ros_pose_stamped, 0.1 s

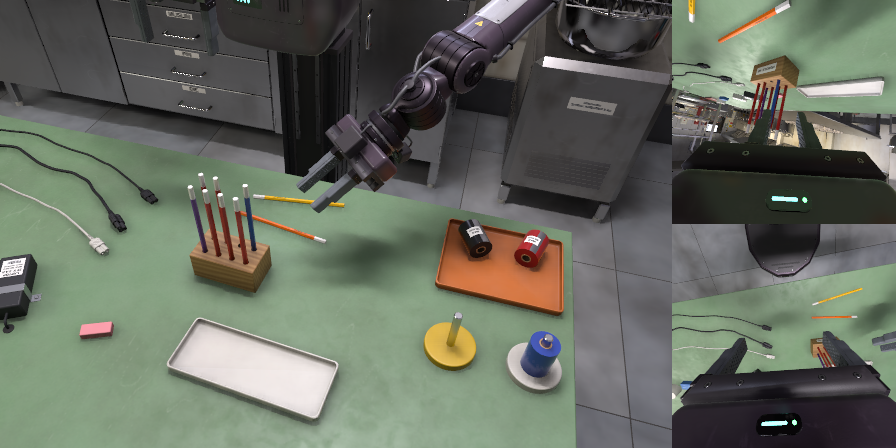R 375 -26 1115, 0 0 -100, 0 100 0, 110. L 485 247 968, 59 -57 -57, 63 77 -12, 35. Camera 1041 490 1504, -67 -25 -70, -36 93 1
right_pose: {position: {x: 0.3748, y: -0.0256, z: 1.1154}, orientation: {x: 0.000, y: -1.000, z: 0.001, w: 0.001}}
right_gripper: {position: 0.1100}
left_pose: {position: {x: 0.4845, y: 0.2469, z: 0.9682}, orientation: {x: 0.270, y: 0.843, z: -0.206, w: 0.417}}
left_gripper: {position: 0.0355}

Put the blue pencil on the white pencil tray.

right_pose: {position: {x: 0.3751, y: -0.0250, z: 1.1153}, orientation: {x: 0.000, y: -1.000, z: 0.001, w: 0.001}}
left_pose: {position: {x: 0.4965, y: 0.2156, z: 0.9524}, orientation: {x: 0.295, y: 0.789, z: -0.211, w: 0.496}}
